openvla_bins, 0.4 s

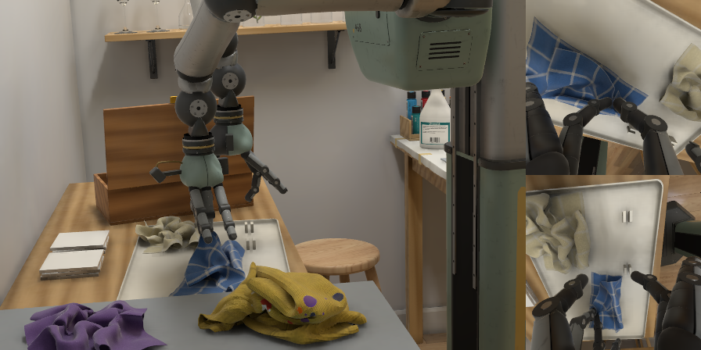R -63 39 1692, 4 98 21, 100 -5 4, 63, tips 0 -47 145, 23 99 133, 0 34 146, -23 102 129. L -111 101 1576, 5 98 21, -35 -18 92, 0, tips 0 9 144, 23 -103 129, 0 -9 146, -23 -101 131. Base. Camera 511, -5 -98 -22

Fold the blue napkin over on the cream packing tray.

124 133 124 128 128 128 90 128 136 128 128 128 128 128 128 128 128 128 128 141 116 120 126 90 120 0 128 128 128 128 128 128 128 128 128 128 128 128 128 128 128
